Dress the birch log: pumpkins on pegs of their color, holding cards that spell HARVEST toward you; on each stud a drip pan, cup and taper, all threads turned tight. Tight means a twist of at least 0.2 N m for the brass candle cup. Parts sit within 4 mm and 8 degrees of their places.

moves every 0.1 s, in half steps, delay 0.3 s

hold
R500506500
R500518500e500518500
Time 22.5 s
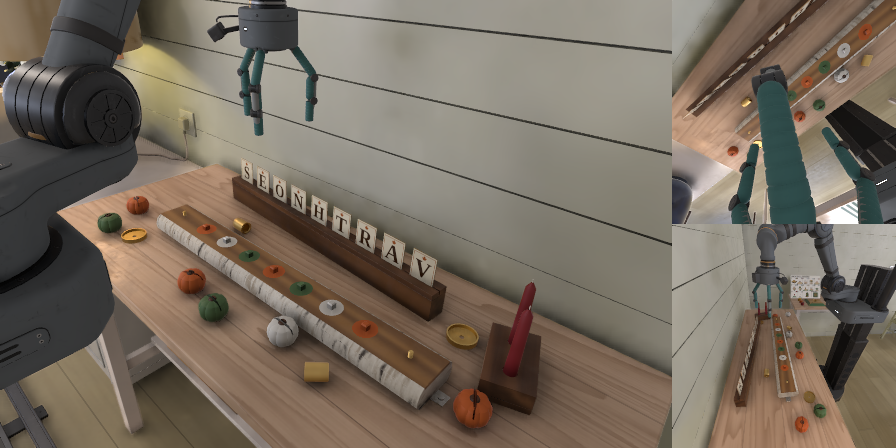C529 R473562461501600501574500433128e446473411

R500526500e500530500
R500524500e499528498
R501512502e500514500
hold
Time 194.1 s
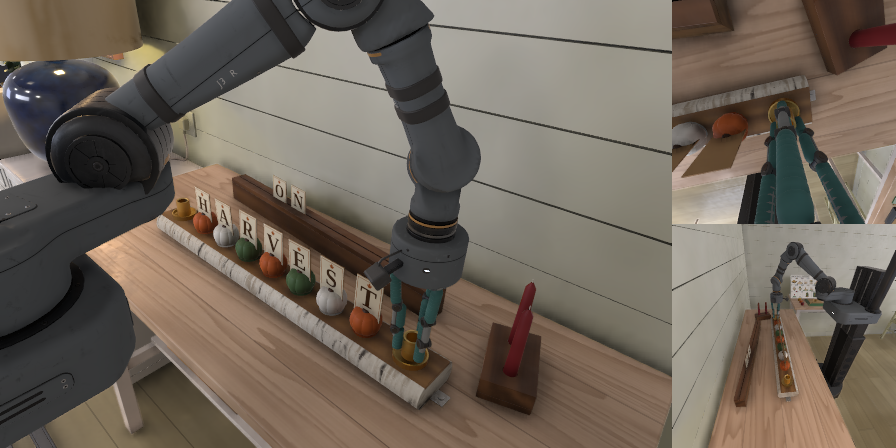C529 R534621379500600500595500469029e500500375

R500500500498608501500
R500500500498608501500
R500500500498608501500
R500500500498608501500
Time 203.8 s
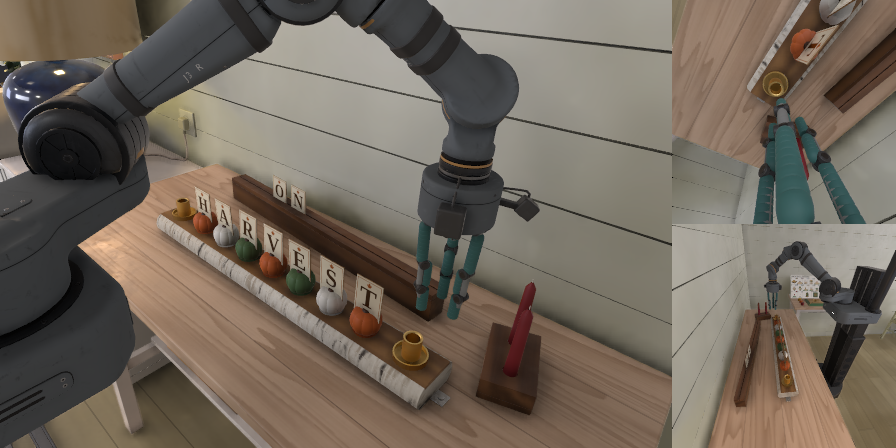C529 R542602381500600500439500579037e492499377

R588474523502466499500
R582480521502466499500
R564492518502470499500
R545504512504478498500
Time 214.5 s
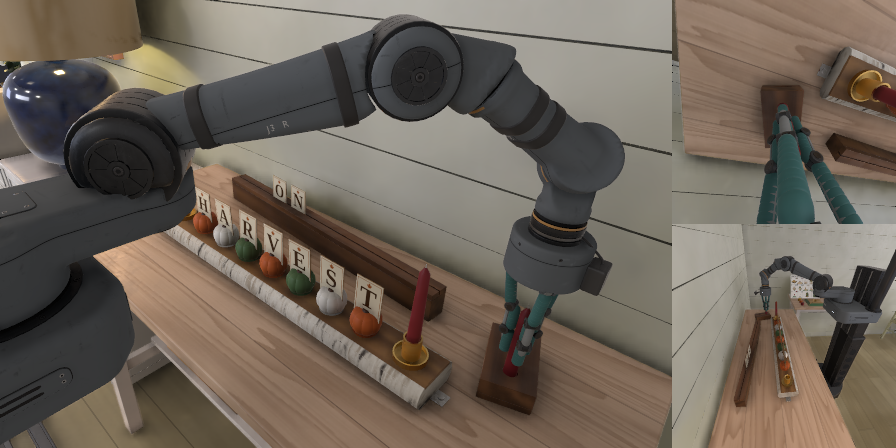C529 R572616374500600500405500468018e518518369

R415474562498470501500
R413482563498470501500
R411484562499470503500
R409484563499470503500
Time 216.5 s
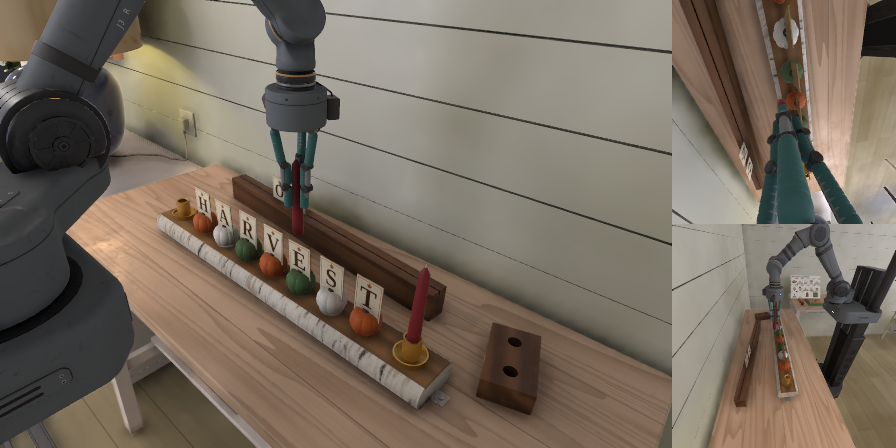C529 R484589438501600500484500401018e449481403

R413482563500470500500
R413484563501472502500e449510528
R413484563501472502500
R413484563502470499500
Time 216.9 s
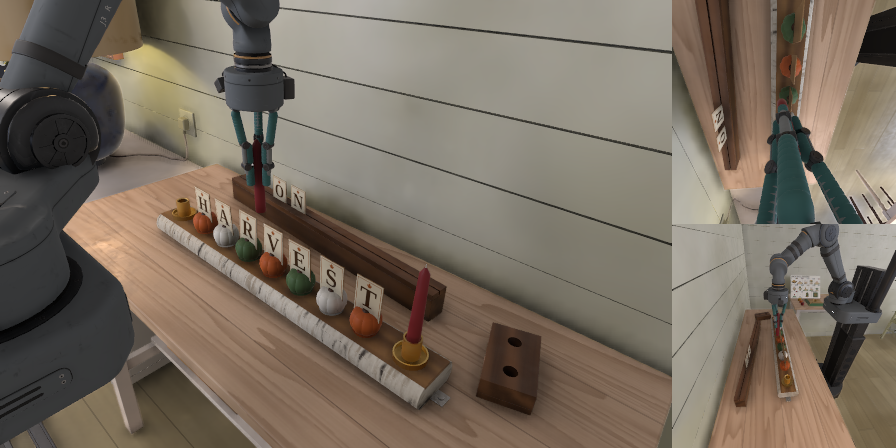C529 R464585452500600500507500400018e438481409

R412484564503470501500
R414482565501470502500
R414484565501470502500
R415496562501468502500
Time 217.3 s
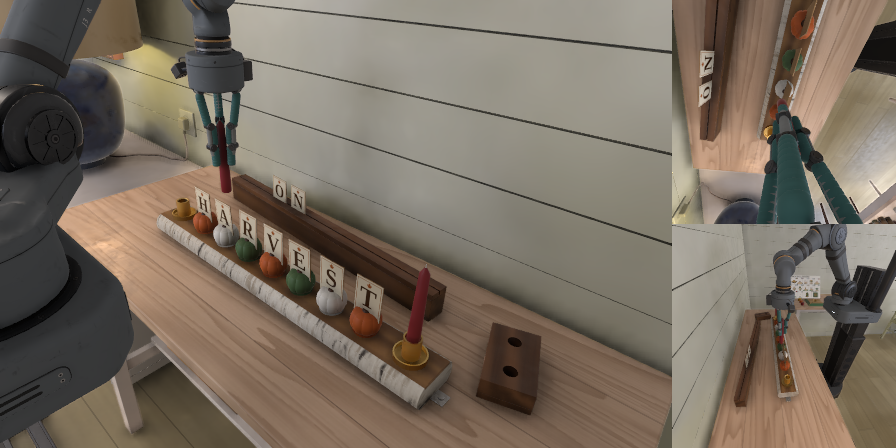C529 R445581466501600500529500404018e427484415

R419510560501466502500
R435538549503464501500
R454562536503464501500
R475572521501470502500
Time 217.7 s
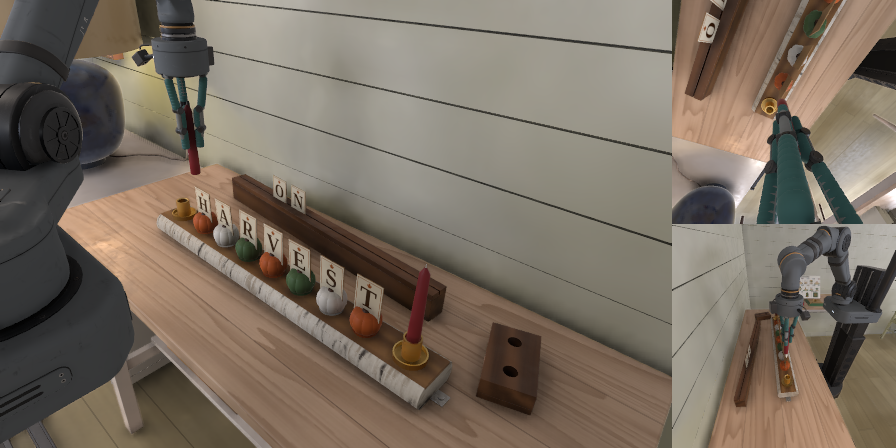C529 R426578480500600499551499414018e419490424

R491566509501478502500
R501540502503488501500
hold
R501500497
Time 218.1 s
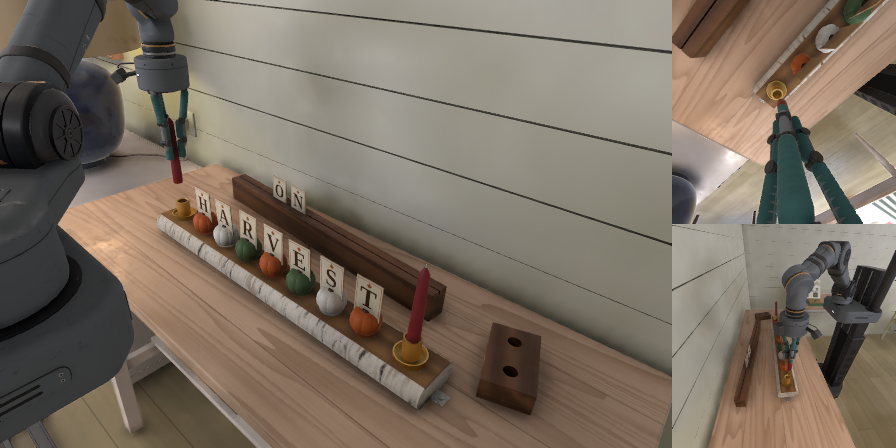C529 R414590489500600499572499430018e413500433

hold
R501502502
R503514505
R506526506
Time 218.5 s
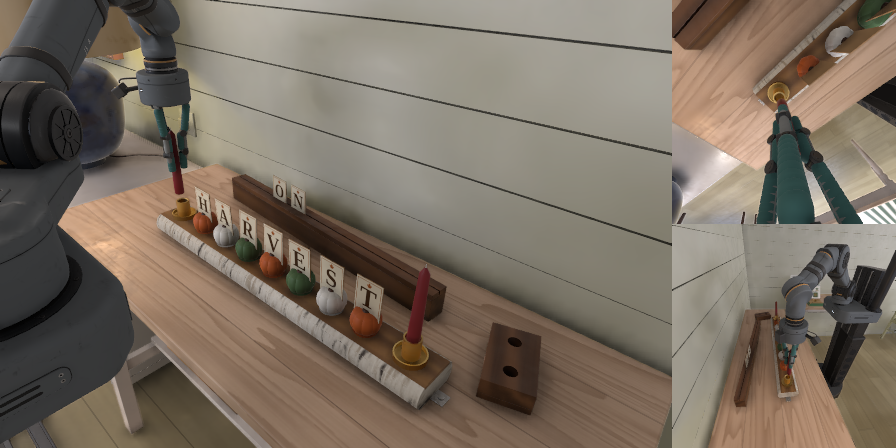C529 R414595489500600500575500434018e413501433

R503528505
R501524502
R500522500
R500524500
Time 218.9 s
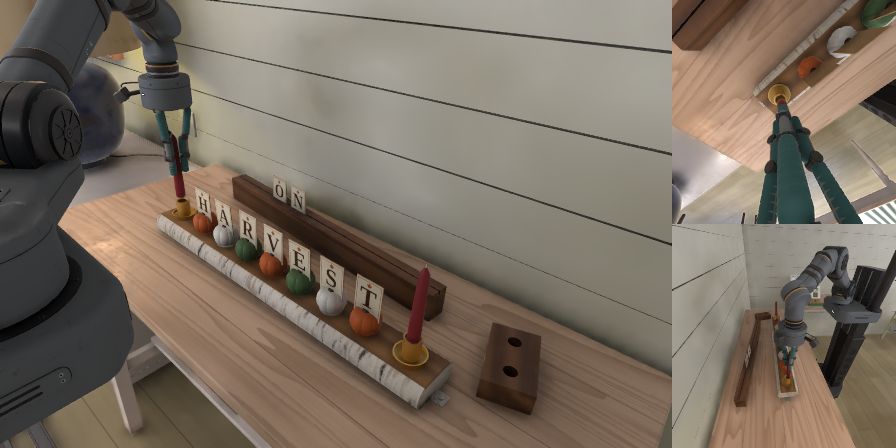C529 R415598490500600500575500434018e413503435

R500532500
R499536503
R499528503
hold
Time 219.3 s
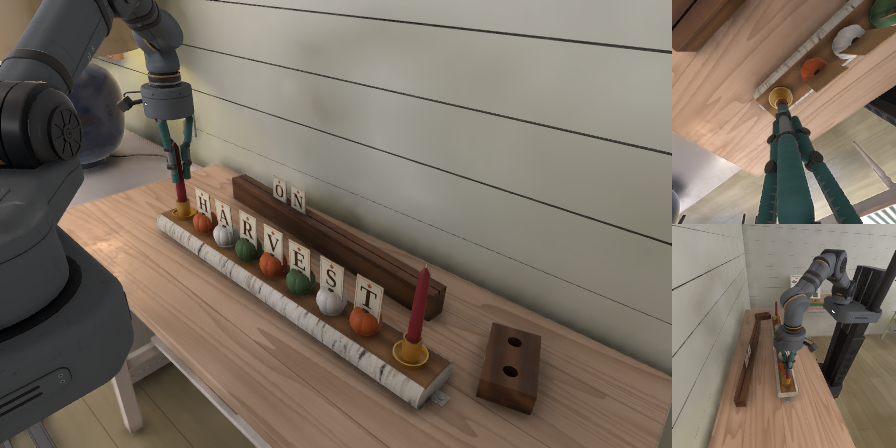C529 R415602490500600500575500434018e413505436

hold
R500518500
R500522500
R500524500
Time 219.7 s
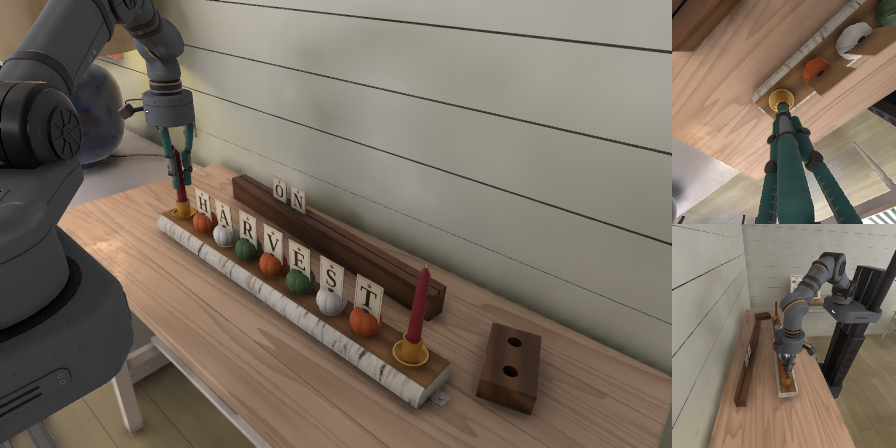C529 R415606490500600500575500434018e413507437

hold
hold
R500512500
R500500500
R500498500
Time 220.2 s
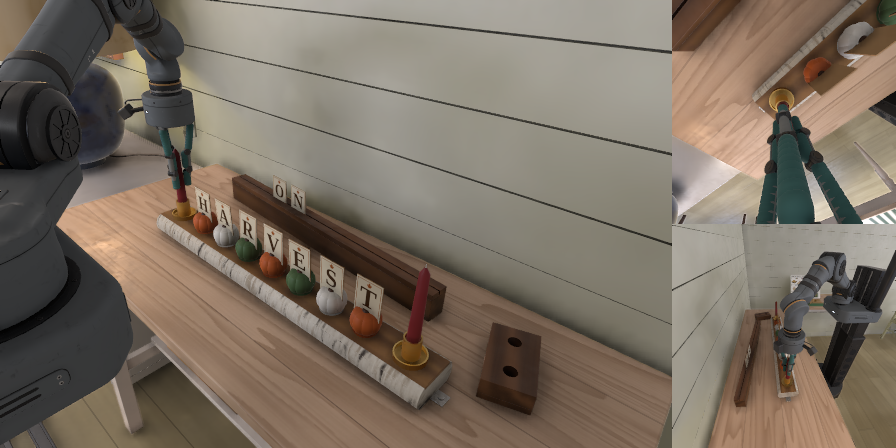C529 R415606490500600501575501434018e413507437

hold
hold
R500500500500500500510
R500500500500500500508
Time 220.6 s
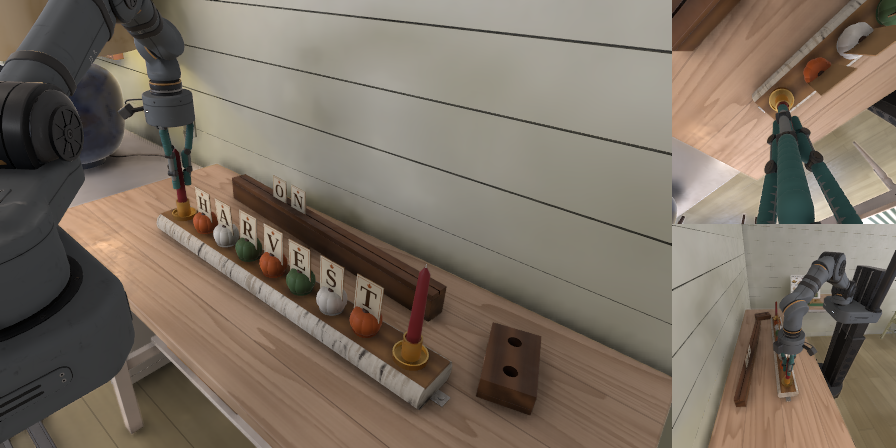C529 R414606490500600500575500434018e413507437

hold
hold
hold
hold
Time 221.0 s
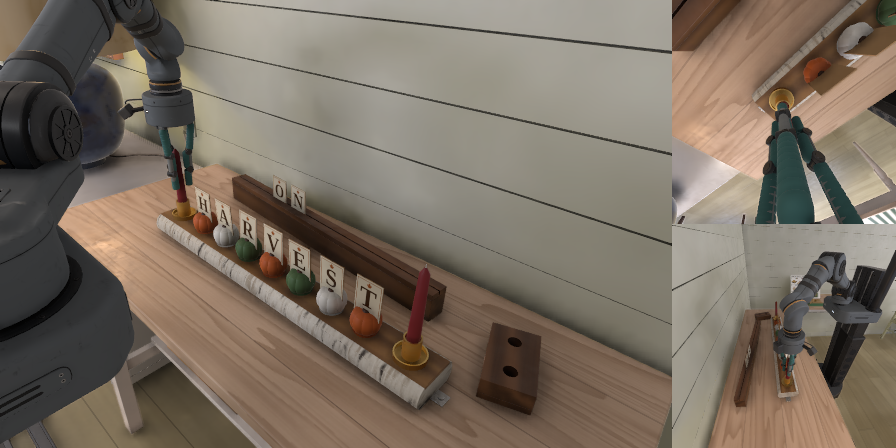C529 R415606490500600500575500434026e413507437

hold
R500474500500500500511
R500446500
R500422500
R501412497
R499412482
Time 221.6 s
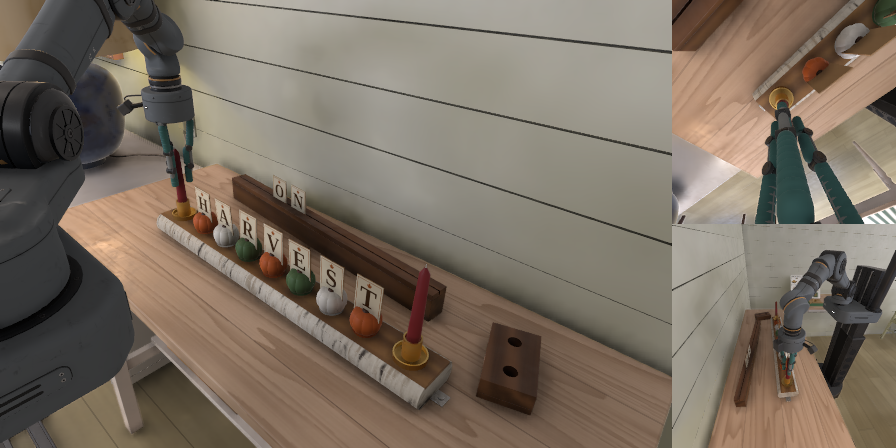C529 R414604490500600500575500434026e413506436

R501422463
R500446436
R499468419e487438434
R498482421e486450437
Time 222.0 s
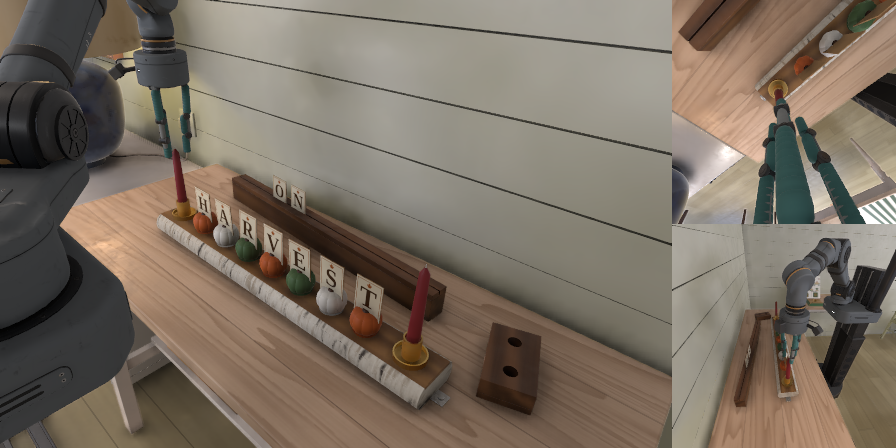C529 R415583488500600501575501434037e414497431

R497490436e492464452
R499496464e496482475
R501500490e498498496
hold
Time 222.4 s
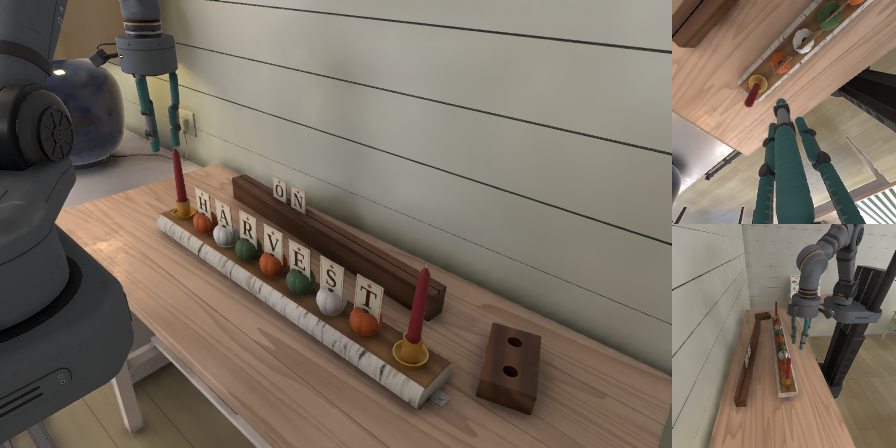C529 R414576472500600501575501434037e412483417

hold
hold
hold
hold
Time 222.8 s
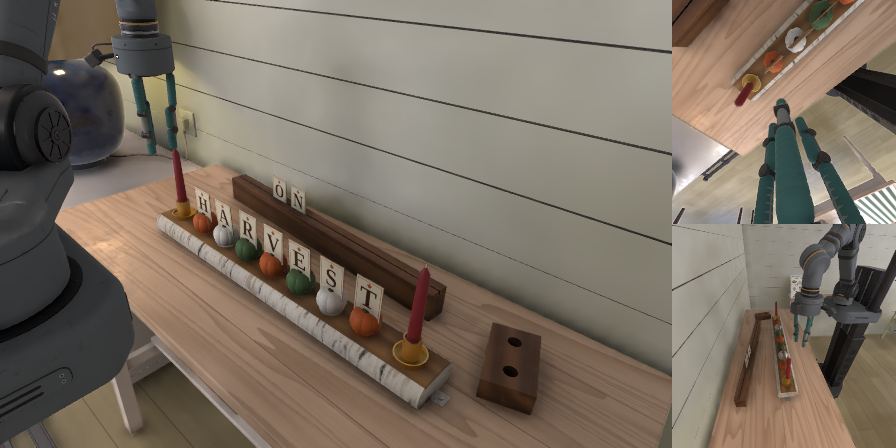C529 R414576469500600501575500434037e412481413

hold
hold
hold
hold
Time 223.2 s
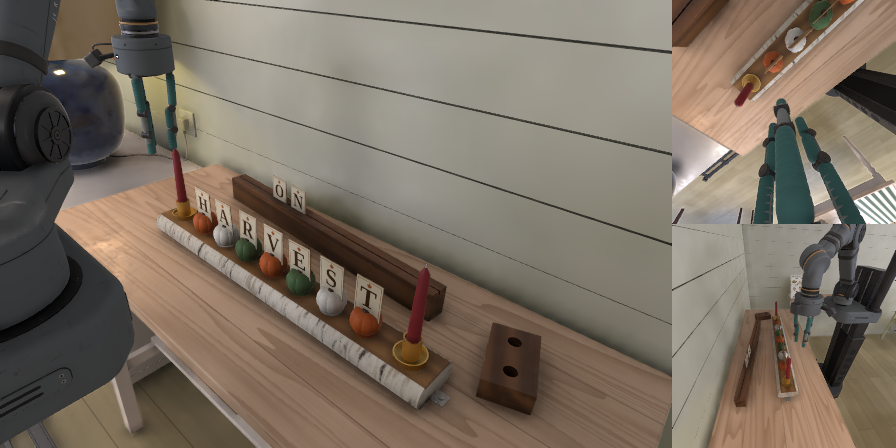C529 R414576469500600500575500434037e412481414

hold
hold
hold
hold
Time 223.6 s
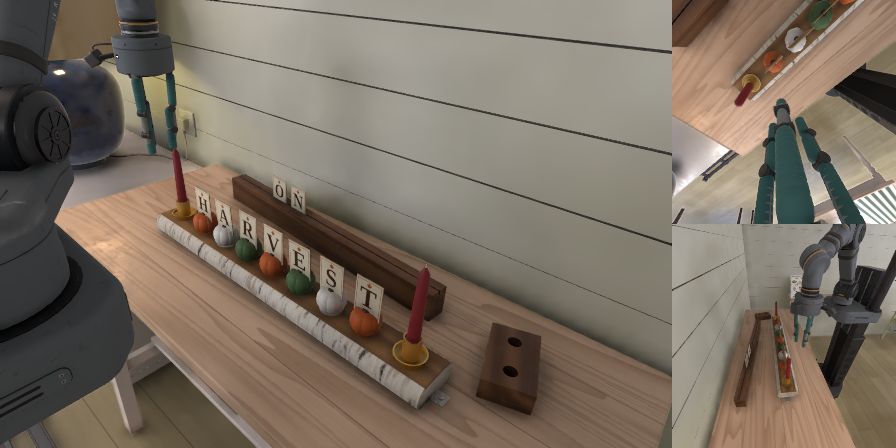C529 R414576469500600500575500434037e412481414

done
